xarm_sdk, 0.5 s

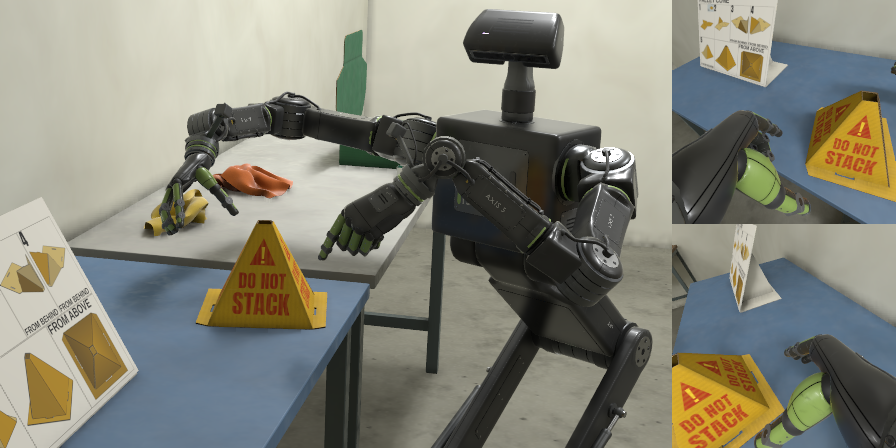R 523 -347 139, 6 67 -74, 98 -17 -7, 96, tips 15 -16 122, 21 105 125, 4 109 124, -13 110 120, -28 107 100. L 519 11 154, -15 -49 -86, -97 22 5, 62, tips 15 6 124, 15 -100 125, 6 -43 74, -10 -40 66, -22 -39 60. Base. Camera 1871 1182 659, -72 -64 -25, -67 74 3
right.set_servo_cartesian([523.2, -347.1, 138.6, -174.4, -42.2, 76.5])
right.set_gripper_position(850)
right.move_thumb(15.3, -15.6, 121.6)
right.move_index(20.6, 104.6, 124.5)
right.move_middle(3.8, 109.3, 124.0)
right.move_ring(-12.6, 109.7, 119.7)
right.move_little(-27.7, 106.8, 100.1)
left.set_servo_cartesian([519.2, 10.6, 154.2, 177.0, -30.6, -101.5])
left.set_gripper_position(550)
left.move_thumb(15.0, 5.7, 124.3)
left.move_index(15.0, -99.7, 125.5)
left.move_middle(6.4, -43.2, 74.1)
left.move_ring(-10.0, -40.4, 66.1)
left.move_little(-21.6, -38.9, 59.6)
base.move(0.0, 0.0, 0.0)

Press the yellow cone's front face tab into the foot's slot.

right.set_servo_cartesian([522.2, -345.9, 138.9, -174.4, -42.1, 76.5])
right.set_gripper_position(846)
right.move_thumb(15.4, -15.4, 121.6)
right.move_index(20.8, 108.7, 122.4)
right.move_middle(3.8, 109.4, 124.0)
right.move_ring(-12.5, 109.8, 119.7)
right.move_little(-27.6, 106.9, 100.1)
left.set_servo_cartesian([518.8, 10.4, 153.7, 176.9, -30.6, -101.5])
left.set_gripper_position(548)
left.move_thumb(15.2, 5.3, 124.3)
left.move_index(15.0, -99.6, 125.5)
left.move_middle(6.4, -43.3, 73.8)
left.move_ring(-10.0, -40.5, 66.2)
left.move_little(-21.5, -38.9, 59.5)
base.move(0.1, -0.1, 0.0)
